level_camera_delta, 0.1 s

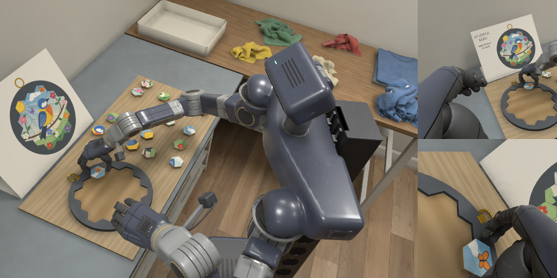R -254 1074 801, -1 100 -1, -99 -1 -13, 54, tips 15 11 125, 24 80 125, 7 80 126, -10 43 57, -22 41 52. L -40 738 429, 1 87 50, 89 21 -39, 96, tips 15 12 123, 21 -106 124, 4 -106 125, -13 -107 122, -28 -104 102. Base. Camera 1122, 10 73 67, 99 -13 0

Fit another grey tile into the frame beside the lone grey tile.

R510485508500508500527t500487500i500515500m500515500r500499505l500499503 L500500500500500500500 B500500500
